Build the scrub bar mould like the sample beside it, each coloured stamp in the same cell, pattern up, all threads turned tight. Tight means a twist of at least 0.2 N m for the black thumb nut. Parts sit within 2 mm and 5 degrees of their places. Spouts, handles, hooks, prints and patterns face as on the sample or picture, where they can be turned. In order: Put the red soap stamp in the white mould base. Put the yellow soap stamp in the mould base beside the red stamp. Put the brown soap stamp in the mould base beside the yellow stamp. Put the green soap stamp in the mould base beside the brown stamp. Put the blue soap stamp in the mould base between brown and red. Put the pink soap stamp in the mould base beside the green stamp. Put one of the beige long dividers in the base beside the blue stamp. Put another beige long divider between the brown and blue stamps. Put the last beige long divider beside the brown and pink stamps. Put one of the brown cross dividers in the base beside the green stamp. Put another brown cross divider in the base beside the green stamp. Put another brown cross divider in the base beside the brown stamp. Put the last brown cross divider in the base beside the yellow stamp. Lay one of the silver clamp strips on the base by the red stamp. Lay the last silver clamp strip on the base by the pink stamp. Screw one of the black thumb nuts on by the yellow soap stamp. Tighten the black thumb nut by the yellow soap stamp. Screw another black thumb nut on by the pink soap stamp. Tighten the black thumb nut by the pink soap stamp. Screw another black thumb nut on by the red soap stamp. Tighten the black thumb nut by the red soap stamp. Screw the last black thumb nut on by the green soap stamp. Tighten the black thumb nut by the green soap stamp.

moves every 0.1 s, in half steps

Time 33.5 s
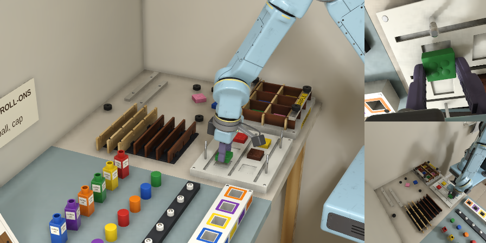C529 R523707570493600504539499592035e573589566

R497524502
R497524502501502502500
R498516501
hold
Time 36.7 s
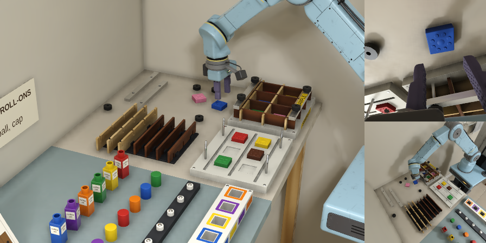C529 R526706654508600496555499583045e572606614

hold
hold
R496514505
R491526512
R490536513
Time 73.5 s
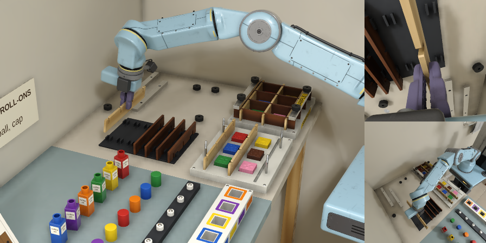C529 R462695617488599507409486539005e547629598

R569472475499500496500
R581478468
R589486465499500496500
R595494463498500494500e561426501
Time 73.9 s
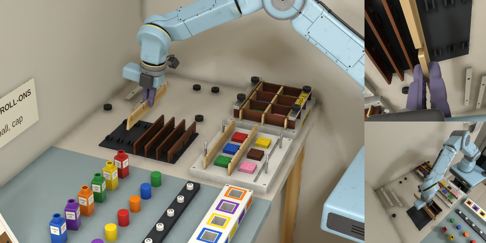C529 R478690610490599506409488539005e559610598

R598500463498500494500
R599500462499500496500
R598500460499500496500
R598502463498500494500
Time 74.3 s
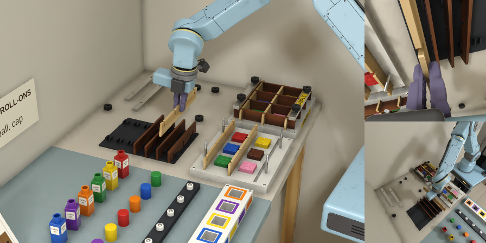C529 R499690602493600505409491540005e572595596

R598502463498500494500
R599500462498500494500
R598500463499500496500
R596500464499500496500
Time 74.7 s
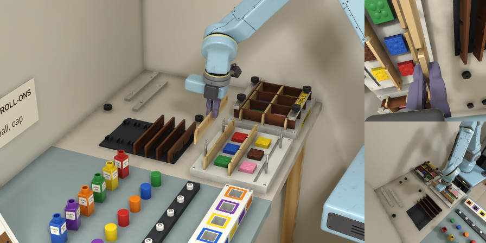C529 R521690593496600504408495540005e585585591

R593502464501500494500
R590506463498500494500
R586512467
R582520469499500496500
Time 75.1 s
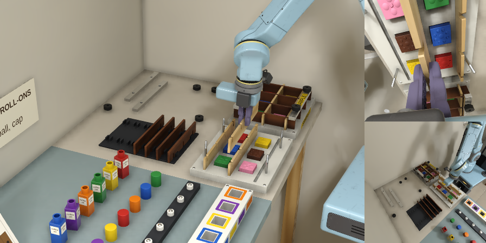C529 R541691586499600503408498540005e595578585

R569530472
R557540476499500496500
R542544486
R522542493
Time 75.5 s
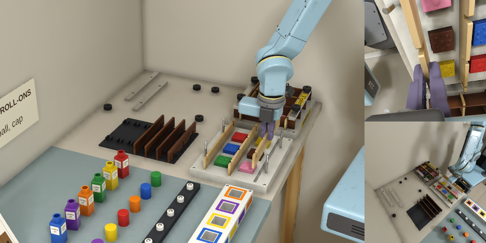C529 R553699580501600503408500540005e595578583

R509528498
R503512498
R500502500
hold
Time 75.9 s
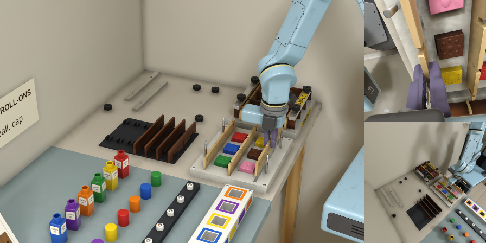C529 R555703580502600503408500540005e592579583

hold
hold
R499508498
R499516498
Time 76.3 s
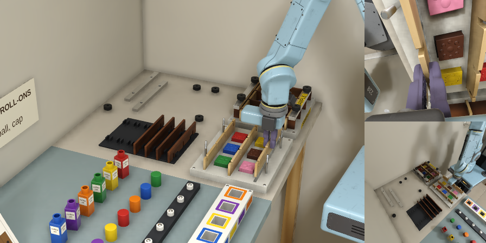C529 R554704580502600503408500540005e591580583

R499518498
R500516500
R499512498498500501500
R499508498
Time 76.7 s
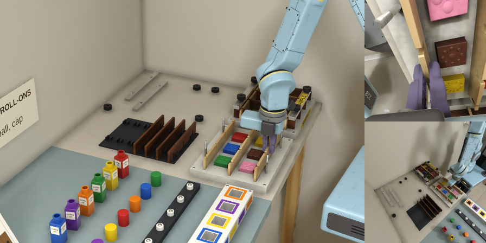C529 R554707580501600502408500540005e587582584

R499504498
R499504496
hold
R500504500498500501500
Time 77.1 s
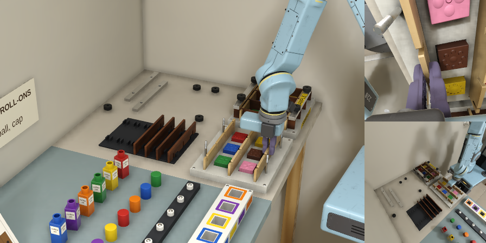C529 R554708579501600502408500540005e586582583

R500506500496500501500
R500506500
R500504500
hold
hold
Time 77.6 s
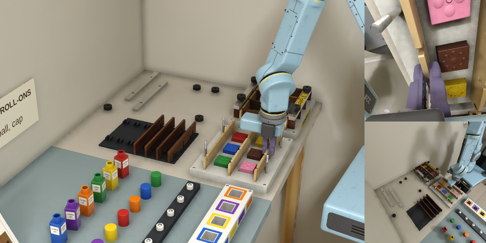C529 R554709579501600500408501540005e586583585

R500504500500500500512
hold
hold
R500500500
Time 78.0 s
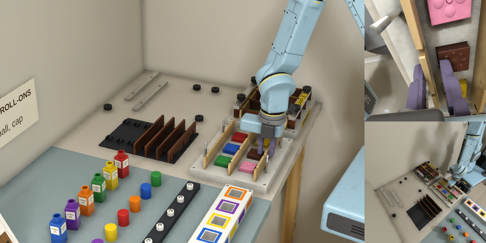C529 R554709579501600500408501540018e586583585

R502490499
R506474498
R503452500
R492432509
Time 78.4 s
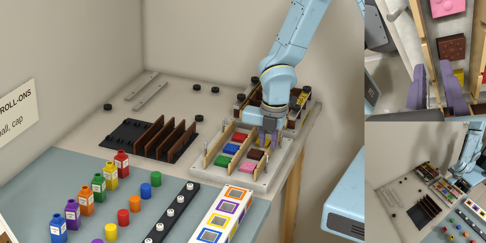C529 R554702579501600500408500540018e592580585

R468432524
R443448541
R425468553
R419482559
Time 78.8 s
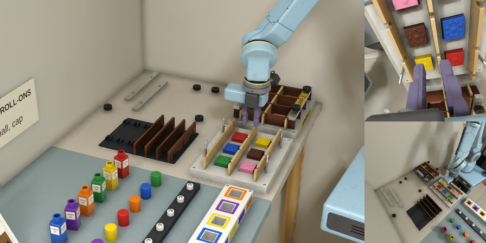C529 R542691589501600500408500540018e597578588

R418492561
R419498559
R419502559
R421508558
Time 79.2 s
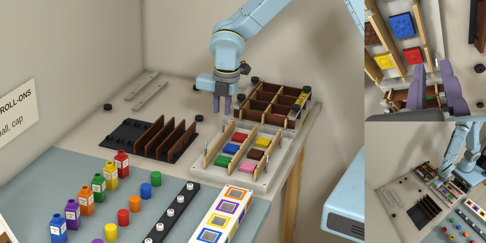C529 R524691602501600500408501540018e587586597

R427514553
R434522548
R442532542
R451544535
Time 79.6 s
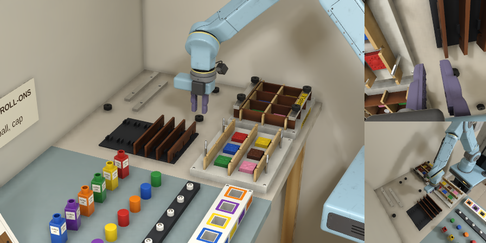C529 R511697612501600500408501540018e577596604

R468546524
R484542512
R494528505
hold
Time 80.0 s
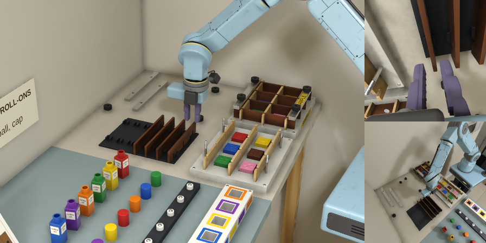C529 R507705615501600500408501540018e571603607

hold
hold
hold
R493508490
R487518483
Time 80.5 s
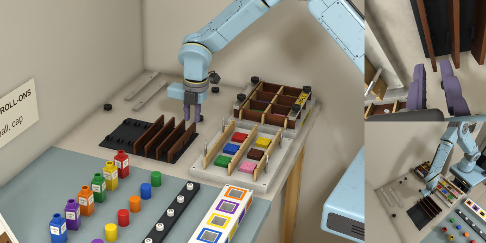C529 R507705614501600501408500540018e570603607

R485526484
R490528493
R493526498
R497522500500500500482
